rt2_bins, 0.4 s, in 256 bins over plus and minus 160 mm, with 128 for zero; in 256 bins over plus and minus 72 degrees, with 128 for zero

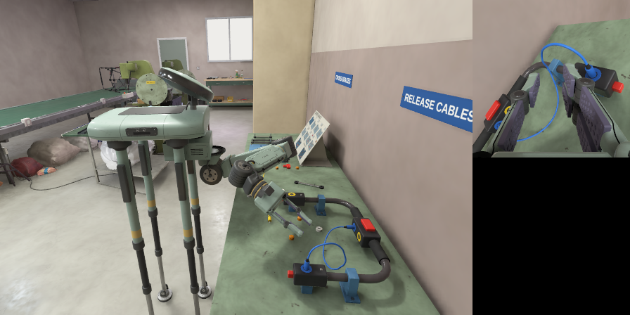R 514 -529 174, 69 -59 -42, -71 -43 -56, 30. Base. Camera 314 -1156 633, 2 93 -36, 100 -3 -2

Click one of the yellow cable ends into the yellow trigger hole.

0 143 168 147 156 123 79 190 128 128 128
